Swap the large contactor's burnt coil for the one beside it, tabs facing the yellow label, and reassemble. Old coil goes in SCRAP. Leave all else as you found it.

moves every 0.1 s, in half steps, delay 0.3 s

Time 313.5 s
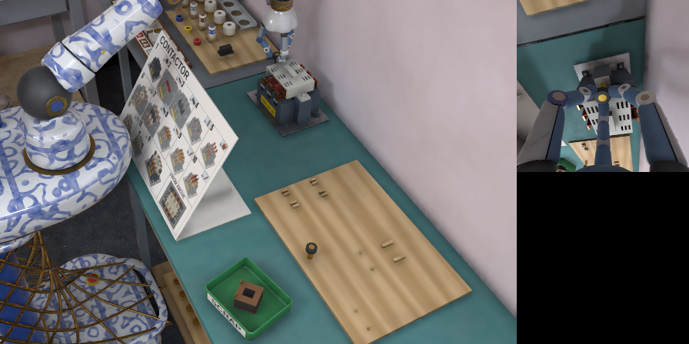C547 R523751601500600500590500456019t500482646i515509646m486510646e456678557

R497496501501618498500
R499496502501618498500m513486490
R499496502501616498500
R499496502501602498500
R499496502501582498500
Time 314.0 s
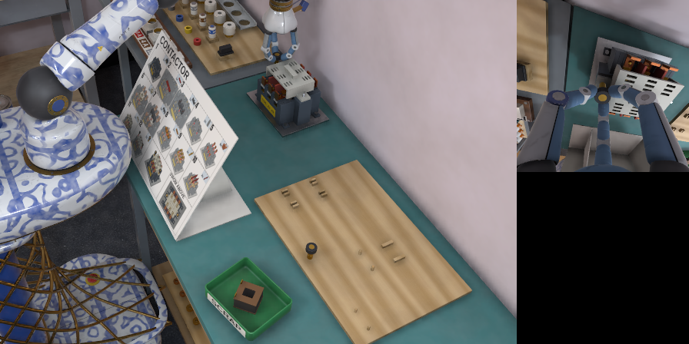C547 R523751601500600500502500400019t500482646i515509646m486509646e454678560

R499496502501546498500
R500496500500516500500
hold
hold
R499496502500484500500t500510496i490492495m511490494
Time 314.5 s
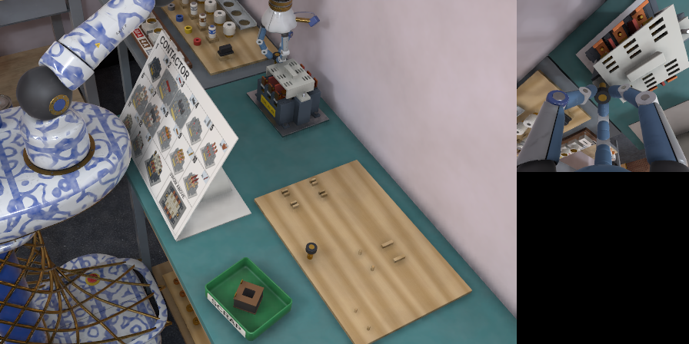C547 R523751601500600500437500422019t500482646i515509646m486509646e453679561

R499496502500466500500t500504498i497497498m503496498
R500496500500444500500t500499500i501500500m500501500
R500496500500428500500t500499500m499501500
R500498500499408502500t500498500i501500500m499501500
R500500500497394501500t500497499i502500499m499501499
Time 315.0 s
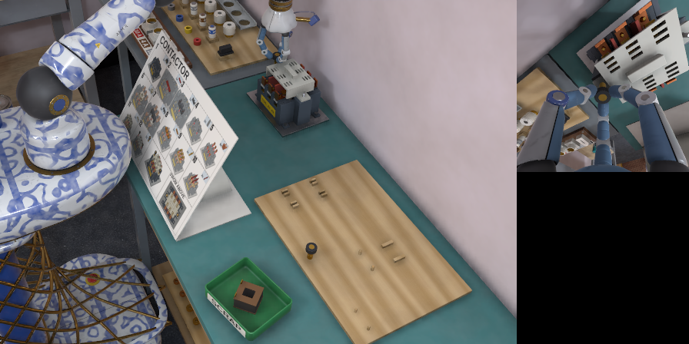C547 R523751601500600500449500414021t500481647i515511646m485509647e453678561

R500500500500388500500t500498500m499501499
R500500500500388500500
R501500498499388502500
R501500498497388501500i499500500
R500500500499386502500i500500501m499500501
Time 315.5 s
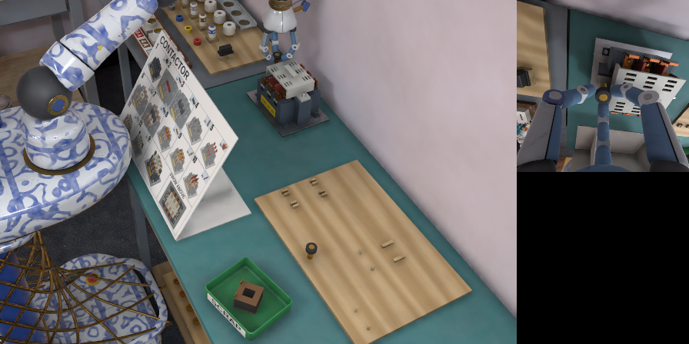C547 R523750602500600500536500407026t500478646i518511646m483511646e455677558

R500500500499386502500
R500500500499388502500m499500500
R500500500499388502500i501500500m499500500
R498500499500388500500
R500500500500388500500
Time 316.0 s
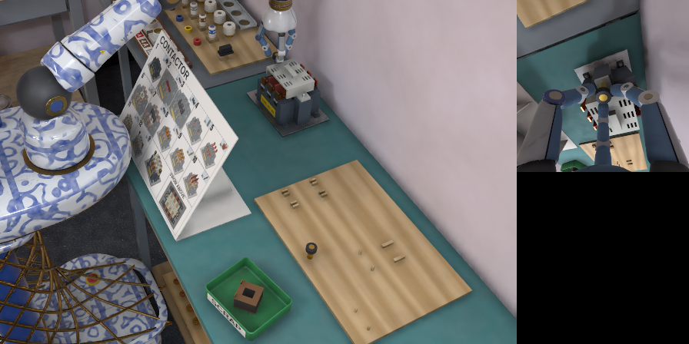C547 R523750602500600500599500484027t500478647i518511646m482511647e457677555

R501498498499386502500
R500500500499386502500
R500500500499388502500
R498500499497388501500
R501500498498388499500
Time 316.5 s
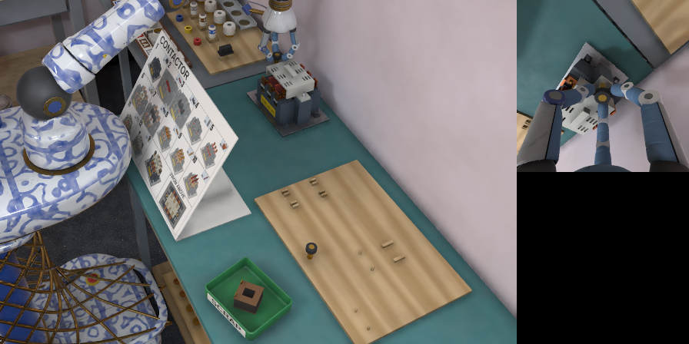C547 R523750602500600500563500577028t500478647i519511646m481511647e460677552

R500500500500386500500
R500500500499386502500
R498500499499388502500
R500500500499388502500
R500498500500388500500
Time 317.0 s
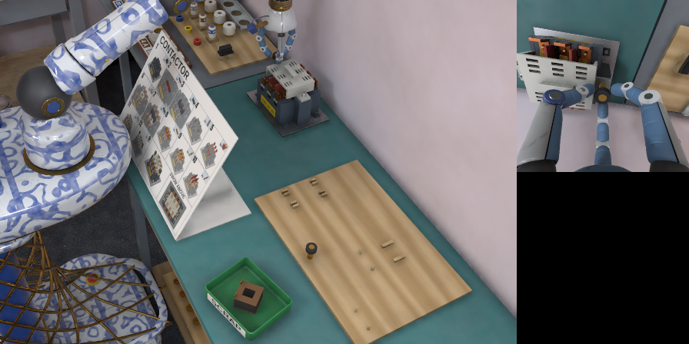C547 R523750601500600500465500594028t500478647i519511646m481511647e462678549

R500500500500388500500
R500500500500390500500
R500500500499402502500
R498500499499420502500
R500500500500454500500
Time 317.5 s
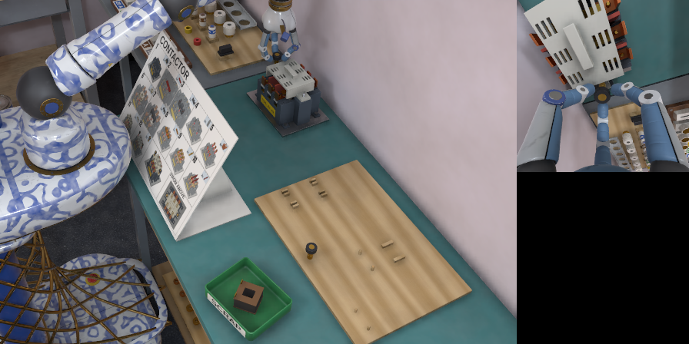C547 R523750602500600500402500519028t500478647i519511646m481511647e464678547

R500498500
R500498500500498500500
R500500500
hold
R500500500500502500500t500503500i498499500m502498500
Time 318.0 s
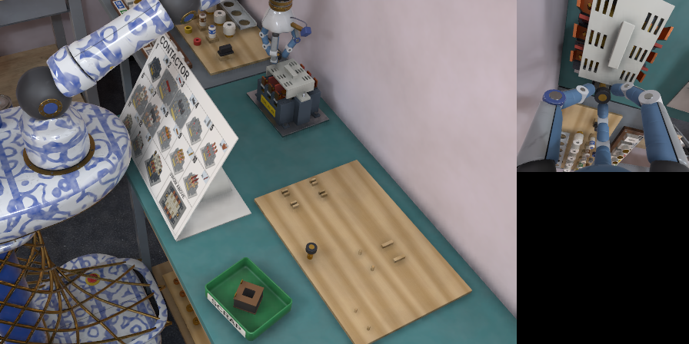C547 R523750602500600500404500471028t500478647i519511646m481511647e465679546

R500498500500508500500t500505500i496498500m504497500
R500498500500516500500t500505500i496498500m504497500
R498500499500530500500t500500499i496497500m505498500
R498500499501544498500t500503499i498498499m503499499
R500500500501564498500t500509496i491496495m508495495
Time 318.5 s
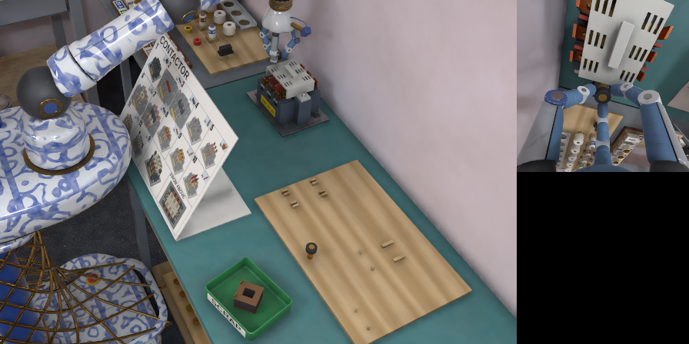C547 R523750602500600500403500475023t500480647i517510647m483509647e465679546

R500500500500582500500t500514494i485493492m513491492
R500500500500600500500t500515493i483492491m515489491
R498498499501612498500
R498498499501618498500
R500498500500620500500i485493492
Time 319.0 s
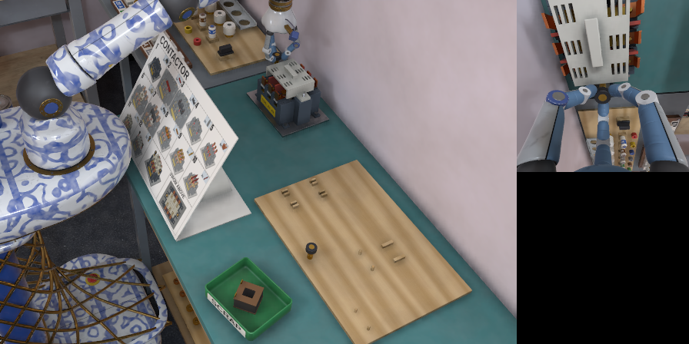C547 R523750602500600500405500530019t500482646i516508646m486509646e463678548

R500498500500620500500
R498498499501620498500
R498498499501620498500
R498498499501620498500
R498498499501618498500
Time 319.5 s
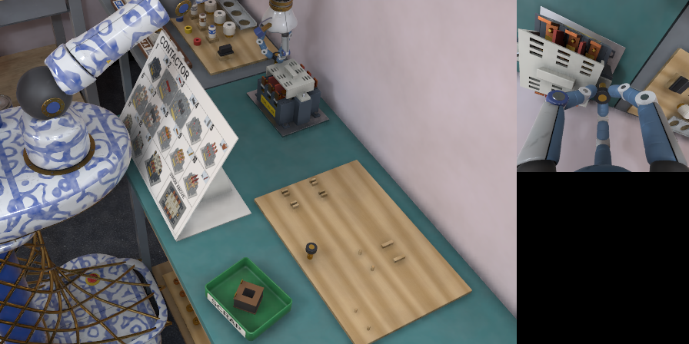C547 R523751602500600499483501598019t500482646i515509646m485509646e461677551

R498498499503618499500
R498498499503620499500t500513494m515488490
R498498499500620500500
R498496499500620500500
R498496499501620498500
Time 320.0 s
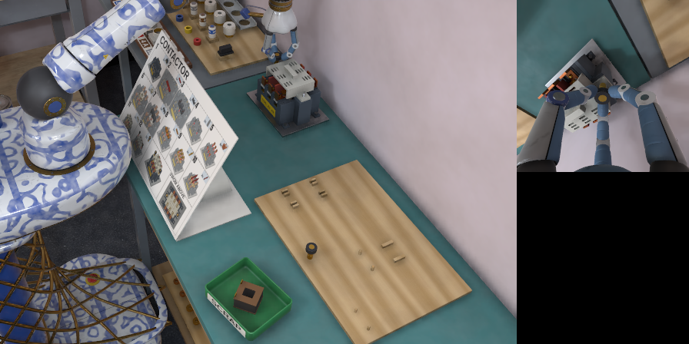C547 R523751602500600500580500560019t500482646i515509646m485509647e458677554

R498496499501618498500
R498496499501618498500
R500496500501620498500
R498496499501620498500
R498496499501620498500
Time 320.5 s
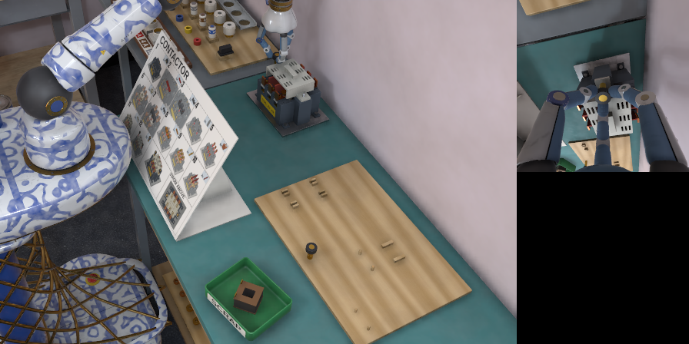C547 R523751602500600500590500457019t500483646i515510646m485509646e456677557

R498496499501620498500
R500496500501618498500
R500496500501616498500
R498496499501602498500
R498496499501580498500
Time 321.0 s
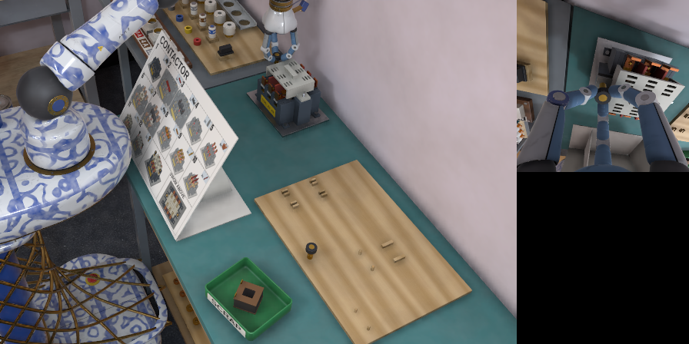C547 R523751601500600500502500400019t500482646i515509646m485509646e454678560

R500496500501546498500
R500496500500516500500
hold
R500496500500500500500
R498496499500498500500t500509496i489493494m511490493
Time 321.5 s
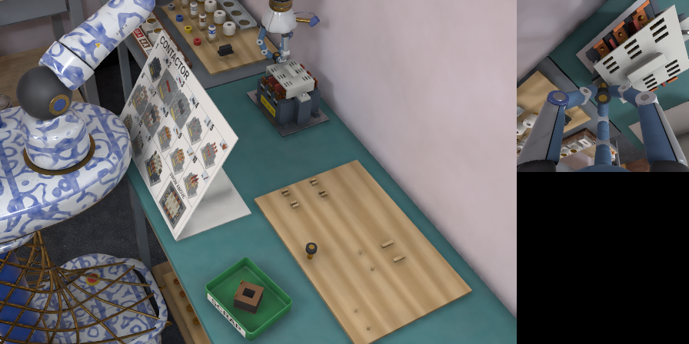C547 R523751601500600500437500422019t500482646i515510646m485509646e453679561

R498496499500484500500t500503499i496498498m504496498
R500496500500468500500t500499500i500501500m500501500
R499496502500448500500i501501500m499501500
R498498499500430500500t500499500i502500500m499501500
R500498500499410502500t500498500i502500500m498501500
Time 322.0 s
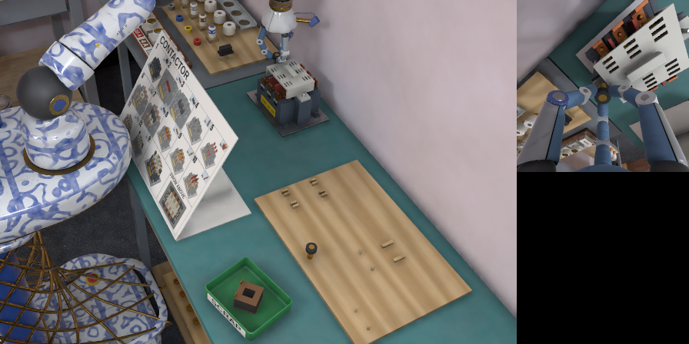C547 R523751601500600500443500418021t500481647i515510646m484509647e453679561

R500500500497396501500t500498500
R500500500498390499500
R499500497500388500500t500499500i501500500m499501500
R501498498499386502500
R501500498499386502500t500499500i501500500
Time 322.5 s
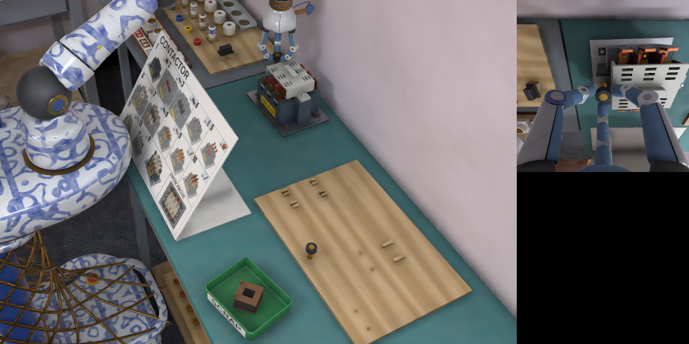C547 R523751602500600499516499401026t500479647i518512647m482510647e455678559

R500500500499388502500
R498500499499388502500
R500500500499388502500
R500500500499388502500
R500500500500386500500
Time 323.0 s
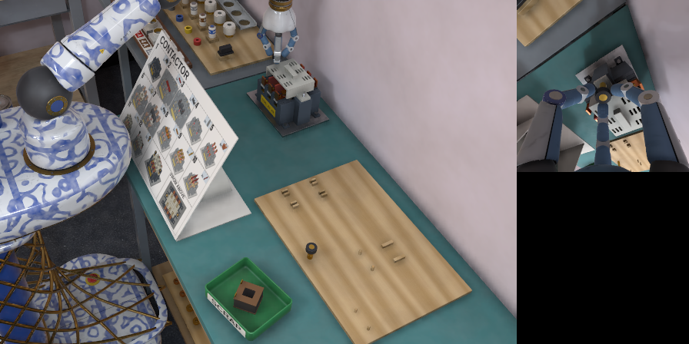C547 R523750601500600500593500464028t500478647i519512647m481511647e457677556

R500500500500386500500
R500498500497388501500
R500500500497388501500
R500500500499388502500
R498500499499388502500
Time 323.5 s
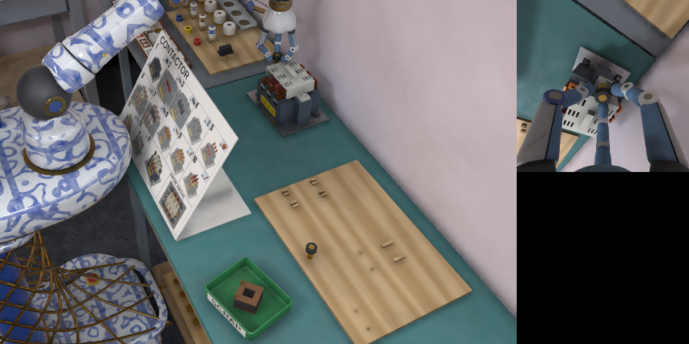C547 R523750602500600500578500562028t500478647i519512647m481511647e459677553

R500500500500386500500
R500500500500386500500
R501498498499388502500
R499500497499388502500
R500500500499388502500
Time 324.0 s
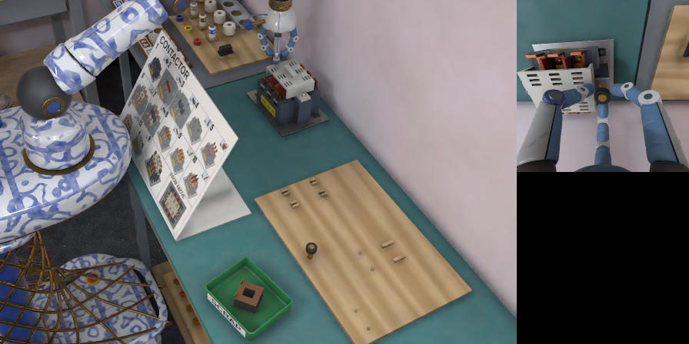C547 R523750602501600500486500599028t500478647i519512647m481511647e461677550

R500498500500388500500
R499500502500386500500
R500500500500388500500
R500500500499402502500
R500498500499422502500
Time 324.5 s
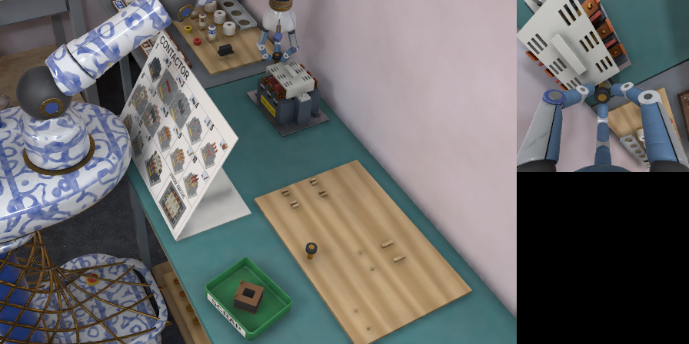C547 R523750602500600500408500538028t500478647i519512647m481511647e464678547

R500500500500454500500
hold
hold
R500498500
R500498500500502500500t500503500i498498500m503498500
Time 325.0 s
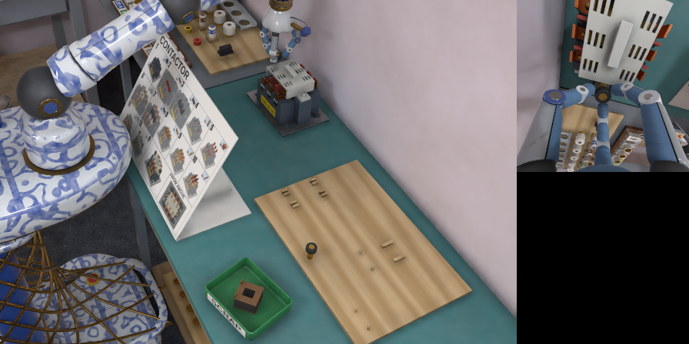C547 R523750601500600500404500471028t500478647i519512647m481511647e465679546

R500500500500508500500t500506500i496497500m505497500
R500500500500516500500i496497500
R498500499500530500500t500501500i495497500m505497500
R498500499500544500500t500505498i495497498m505497498
R500500500501564498500t500511495i488494493m512493493
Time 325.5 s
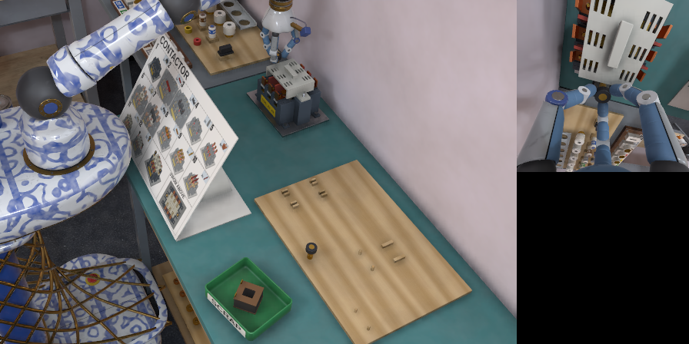C547 R523750602500600500403500477022t500481647i517510647m484510647e465679546

R500500500501582498500t500518491i481490488m518489488
R498498499500596500500t500518491i479489487m519488487
R498498499500606500500
R498498499500610500500
R498498499501610498500
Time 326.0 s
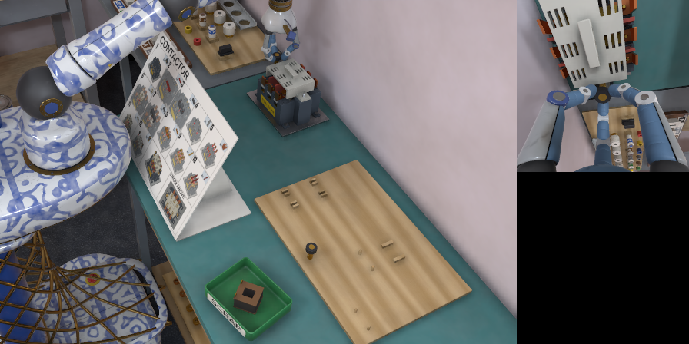C547 R523750602500600500408500539019t500482647i515509646m486509646e463678547

R498498499501610498500
R498498499500612500500
R498498499500612500500
R498496499501610498500i481489489m519487488
R498496499501610498500
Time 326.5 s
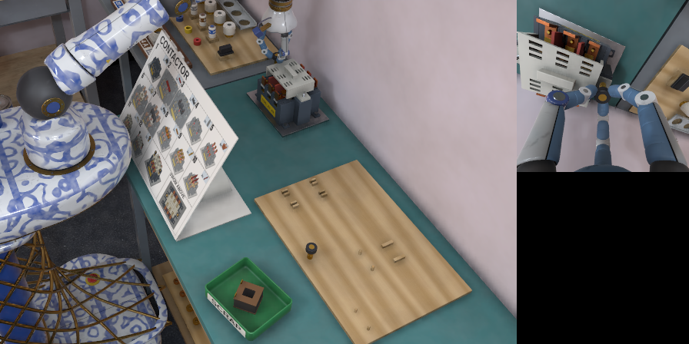C547 R523751602500600500485500599019t500482647i515509646m486509647e461678550

R498496499503610499500
R498496499503610499500
R498496499501610498500
R497496501500610500500
R497496501500610500500
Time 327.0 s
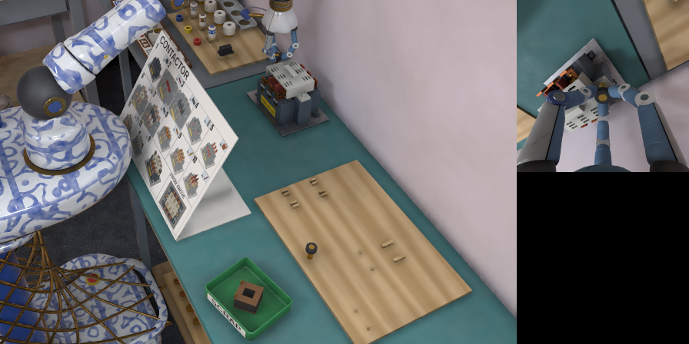C547 R523751601500600500576500565019t500482647i515509646m486509647e459677553

R498496499501610498500
R497496501501610498500
R499496502501612498500
R499496502501612498500i480488488m518485487
R500496500501610498500
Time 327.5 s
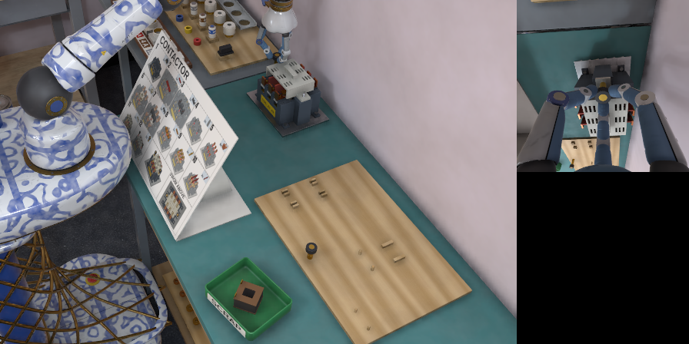C547 R523751601500600500595500470019t500483646i516509646m486510647e457677556

R500496500501606498500
R500496500501588498500
R500496500501570498500
R500496500501560498500i479490488m517484488
R500496500501556498500
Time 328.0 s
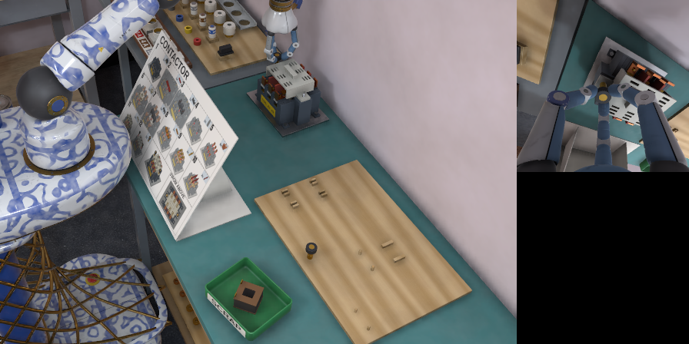C547 R523751601500600500531500405019t500483646i516508646m487510646e455678559

R500496500501556498500i478492488m516482488
R500496500500554500500
R502496501500542500500i477494488m515481488
R500500500500480500500
Ri476496487m514480487
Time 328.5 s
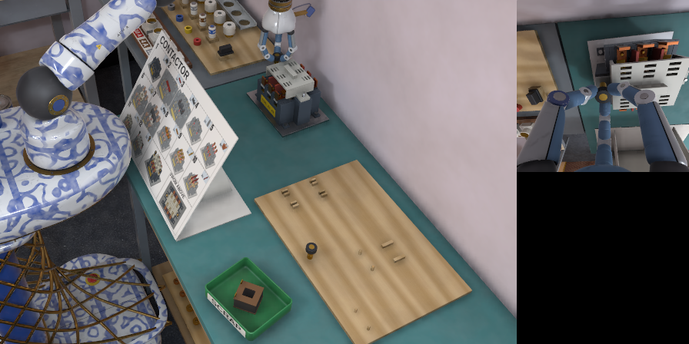C547 R523751601500600500479500402019t500483646i517506647m488511646e454678560

hold
hold
hold
hold
hold
hold
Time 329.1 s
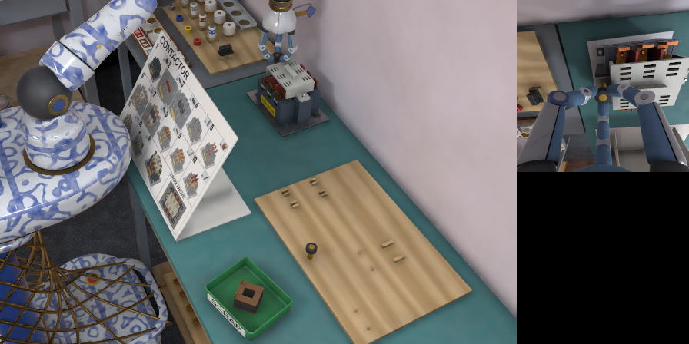C547 R523751601500600500488500401019t500483646i516508646m486509646e454678560

hold
hold
hold
Ri477495488m516481487
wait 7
Ri477496488
hold
hold
hold
hold
hold
hold
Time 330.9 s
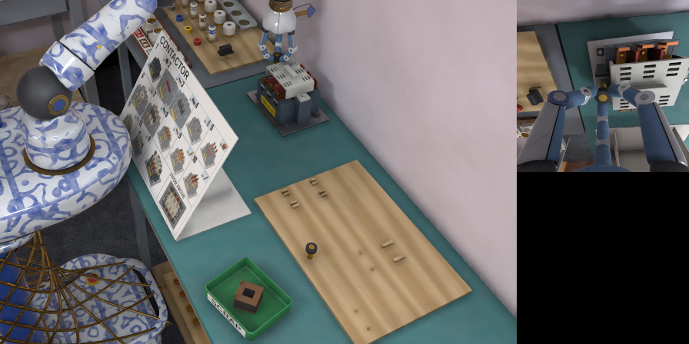C547 R523751602500600500488500401019t500483646i515508646m485508646e454678560

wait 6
Ri476496488
hold
hold
hold
hold
hold
Rt500515492m518483487
hold
hold
hold
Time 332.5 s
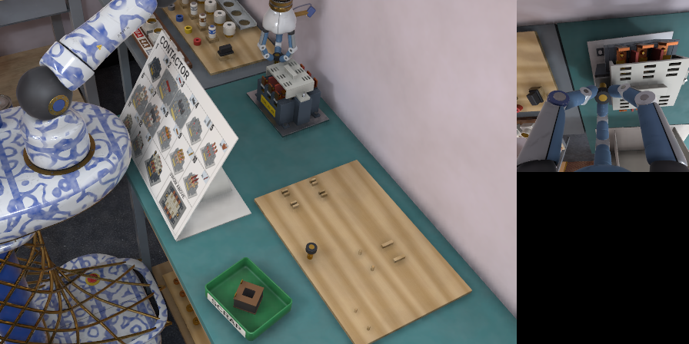C547 R523751602500600500488500401019t500483646i515509646m485508646e454678560

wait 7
Rt500515493m518484487
hold
hold
Rt500509496i486496493m512490493
Rt500502499i497500499m502498499
Rt500499500i501500500m499500500
Rt500499500i501501500m499500500
Rt500498500i501501500m498500500
Rt500498500i501502500m498501500
Rt500496500i502503500m497502500
Rt500497500i502502499
Rm498502500
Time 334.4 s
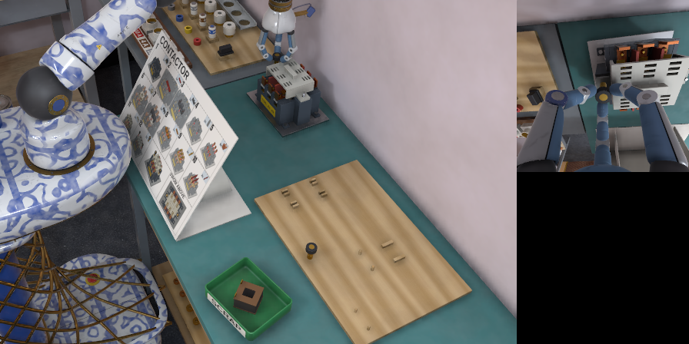C547 R523751602500600500488500401025t500480647i519510647m482509647e454678560

Ri501500500
hold
Rt500499500
R500496500
R500490500
R500480496
R500464489500498500500
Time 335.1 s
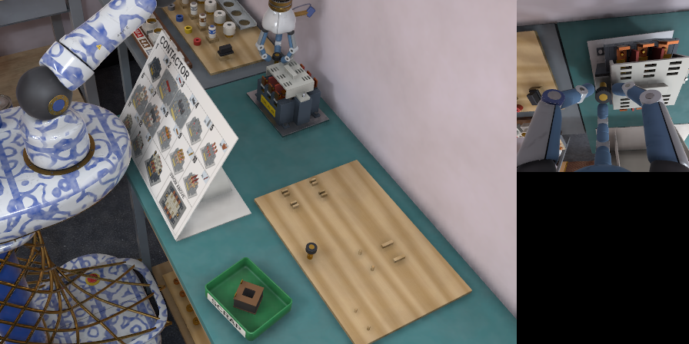C547 R523751602500600500488500401031t500476647i521512647m479512647e454678560

R503458473500490500500
R508468440500480500500
R510486409500470500500
R512500388500464500500
R513510380499460502500
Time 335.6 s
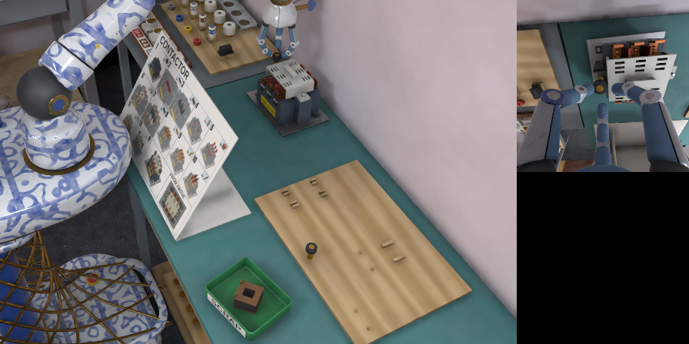C547 R524744597500600500493500400032t500476647i521512647m479512647e453671556

R512516377497458501500
R512518377497458501500
R512518379500460500500
R514520378500460500500
R514520378497458501500
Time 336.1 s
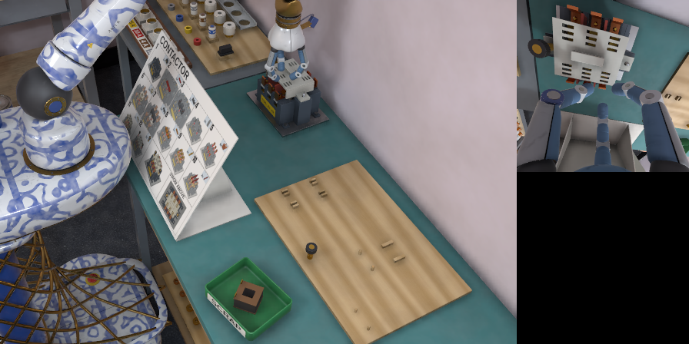C547 R527745567500600500528500404032t500476647i521512647m479512647e453659542

R513522380497458501500
R513522380500458500500
R512520377500460500500
R512520377497460501500
R513522380497458501500
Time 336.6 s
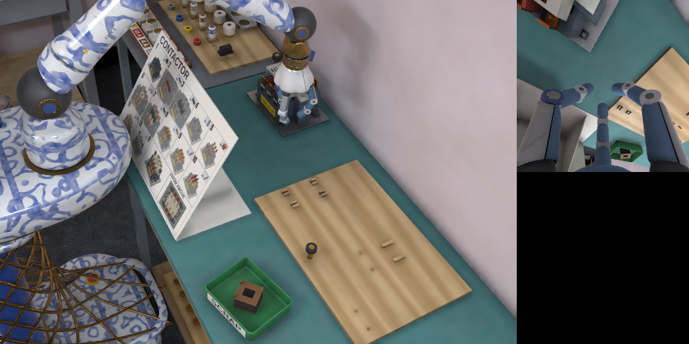C547 R531751535500600500561500421032t500476647i521512647m479512647e457656526

R513522380500458500500
R513522380500460500500
R512520379498460499500
R513522380498458499500
R514520378500458500500
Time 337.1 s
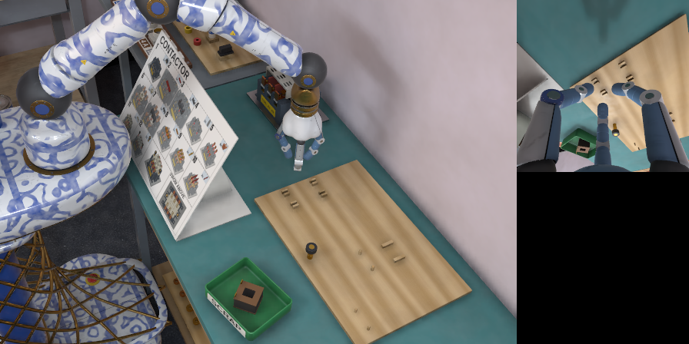C547 R535757503500600501586500449032t500476647i521512647m479512647e463660509

R513520382500460500500
R511520390498462499500
R510518404498466499500
R508514430500476500500
R505508457500486500500
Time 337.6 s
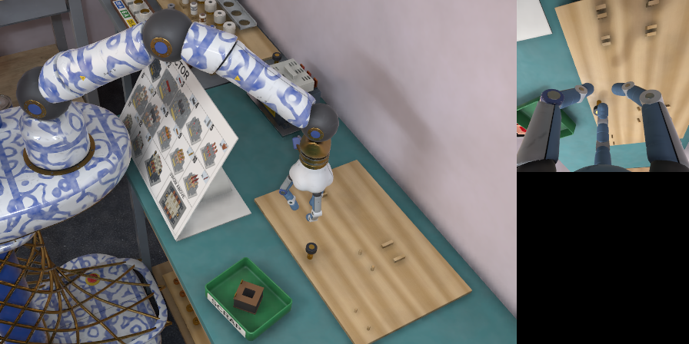C547 R539762471500600501599500484032t500476647i521512647m479512647e467670491

R501502481498494499500
R500500496498498499500
hold
hold
R505514504i501500500
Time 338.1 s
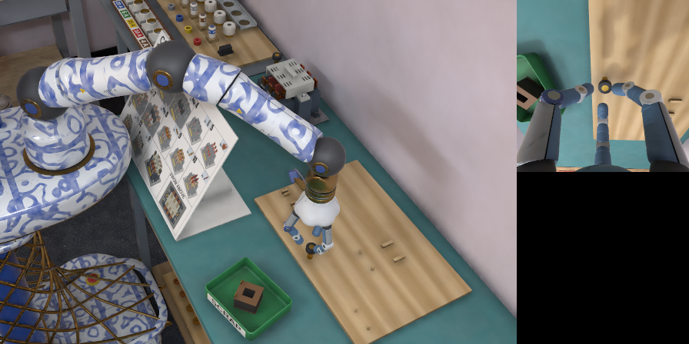C547 R540765457500600500600500501032t500476647i521512647m479512647e469675484

R508530506499498502500
R507534503
R502526501500500500500
R498514499
hold
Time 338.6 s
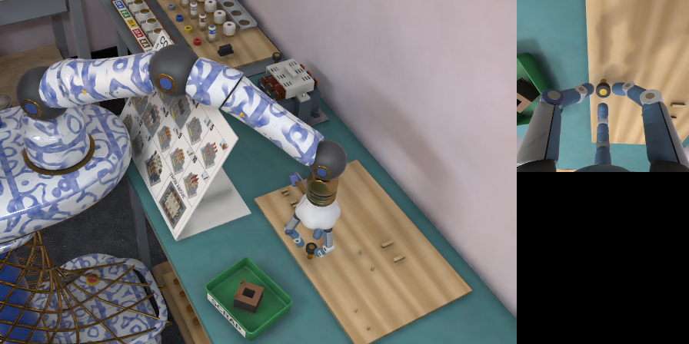C547 R542770458499600500600501501032t500476647i521512647m479512647e471679484

hold
hold
Rt500503500i497499500m503498500
Rt500505500i496498500m505497500
Rt500505500i496498500m505497500
Rt500505500i496497500m505497500
